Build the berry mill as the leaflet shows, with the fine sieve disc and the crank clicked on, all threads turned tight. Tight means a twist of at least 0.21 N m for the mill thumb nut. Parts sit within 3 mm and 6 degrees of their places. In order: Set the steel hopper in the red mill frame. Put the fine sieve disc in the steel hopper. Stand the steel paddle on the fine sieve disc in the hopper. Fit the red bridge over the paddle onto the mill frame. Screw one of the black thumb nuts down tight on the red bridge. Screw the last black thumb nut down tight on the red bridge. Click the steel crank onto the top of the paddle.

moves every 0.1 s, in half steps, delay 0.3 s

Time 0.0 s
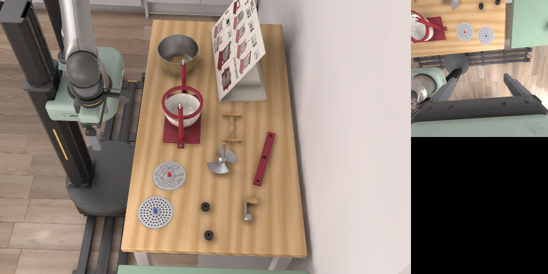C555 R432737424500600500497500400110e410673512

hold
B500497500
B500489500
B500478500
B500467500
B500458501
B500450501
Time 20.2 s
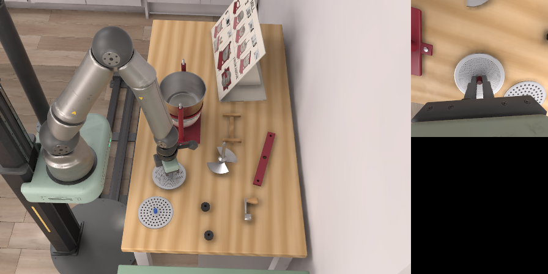C555 R473830444500600500532500405012e444686451

R487400518500508500500
R484400526500508500500
R482404536499510502500
R481410544499510502500
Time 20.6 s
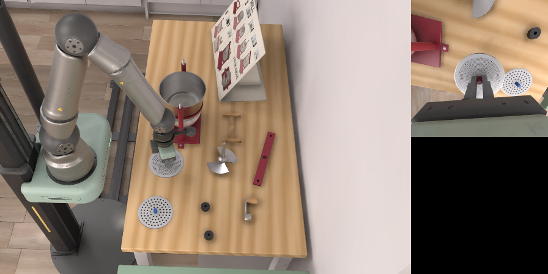C555 R471810446500600500527500404012e424677451

R485416556500510500500
R490420567500510500500
R497430576500510500500
R505440583502510501500
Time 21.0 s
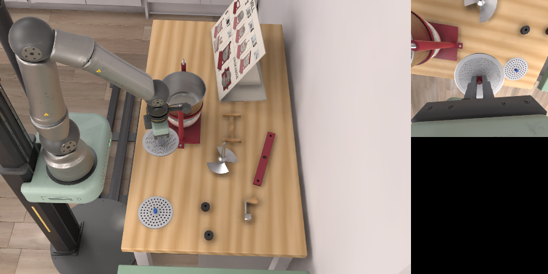C555 R467789455500600500520500402012e402672440

R513452589502510501500
R523464592500510500500
R532478596500508500500
R539492594502508501500
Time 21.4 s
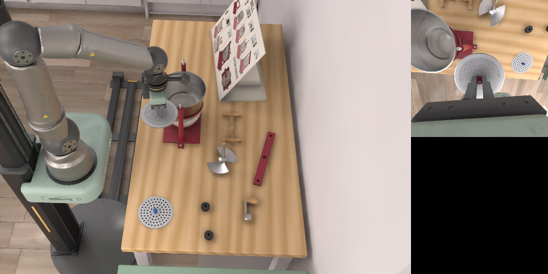C555 R467774472500600500512500401012e395671437

R543510589502510501500
R543530583500510500500
R540554569501510498500e553522576
R535570554503508499500
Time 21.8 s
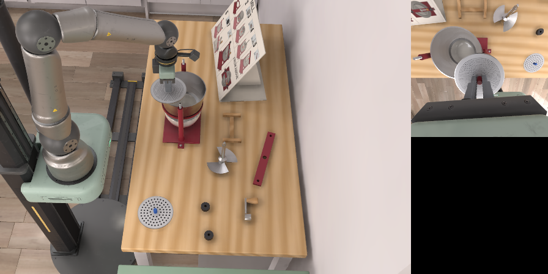C555 R474770493500600500505500400012e404672447

R524574533501506498500
R514570514
R505550504
R502528501
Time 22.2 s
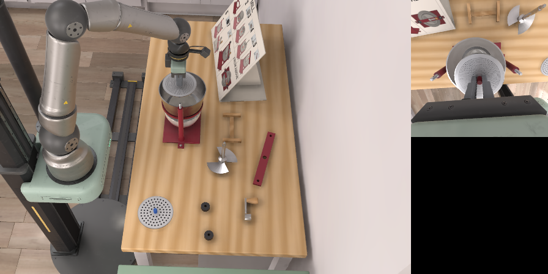C555 R482783507500600500498500400012e416677463

hold
R500502500
hold
hold
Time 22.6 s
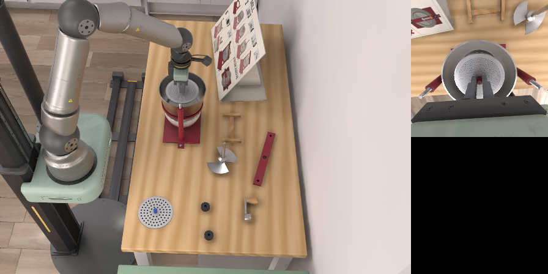C555 R483792508500600500497500400012e421680469

R500508500
R500518500501500503500
R500532500
R501542498
R500546500
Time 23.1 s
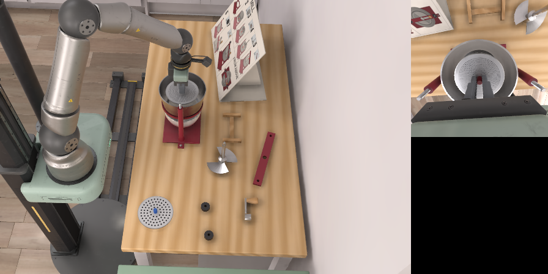C555 R483794508500600500498500400012e422681470

R500544500
R500538500
R500534500
R500526500
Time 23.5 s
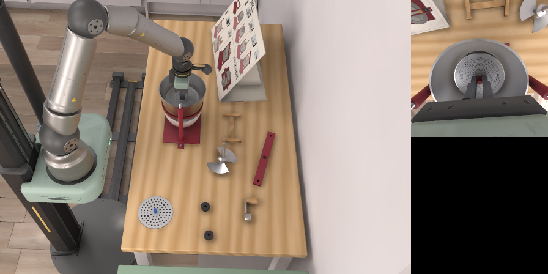C555 R483803508499600500497500400012e426683473

R500518500
R500510500
R500504500
hold
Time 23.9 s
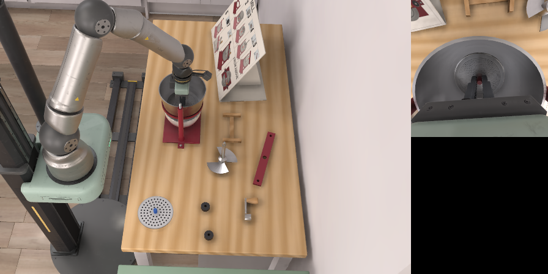C555 R483810508499600500498500400012e429686476

hold
R500504500500500500524
hold
hold
hold
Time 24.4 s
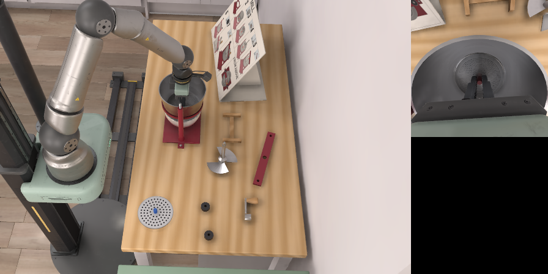C555 R483810508499600500498500400014e430686477

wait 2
R500490500
R500478500
R501460498
R503444497
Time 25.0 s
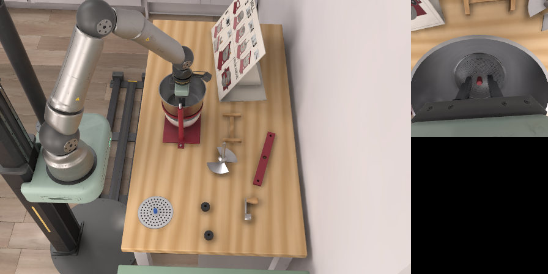C555 R483811508499600500498500400036e430687477

R507430492500502500500
R513422482500502500503
R526424465500502500500
R536432450500504500504
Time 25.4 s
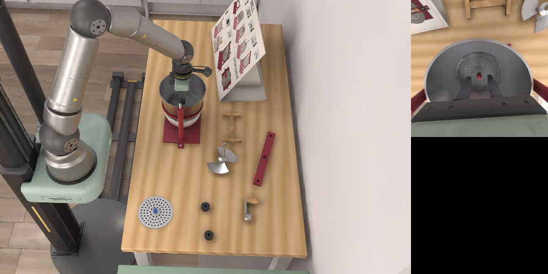C555 R484802508499600500497500400036e426683473

R548448437
R553464428500502500505
R557480423500504500500
R560492420
